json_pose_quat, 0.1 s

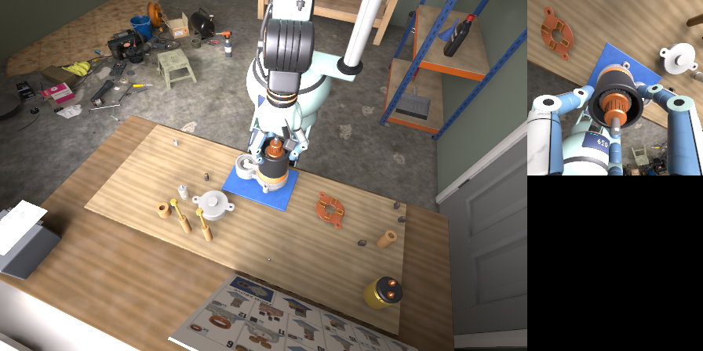R 391 107 971, 1 0 -100, 1 -100 0, 71, tips 0 -42 146, 37 22 146, -39 22 146. Base. Camera 782 206 1438, -54 -17 -82, -36 93 4
{"arm": {"position": [0.391, 0.107, 0.971], "rotation": [0.001, -1.000, -0.005, -0.004], "gripper": 0.071, "thumb": [0.000, -0.042, 0.146], "index": [0.037, 0.022, 0.146], "middle": [-0.039, 0.022, 0.146]}, "base": [0.000, 0.000, 0.000]}

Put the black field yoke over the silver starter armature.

{"arm": {"position": [0.391, 0.106, 0.971], "gripper": 0.069, "thumb": [0.000, -0.044, 0.146], "index": [0.038, 0.022, 0.147], "middle": [-0.040, 0.023, 0.147]}}
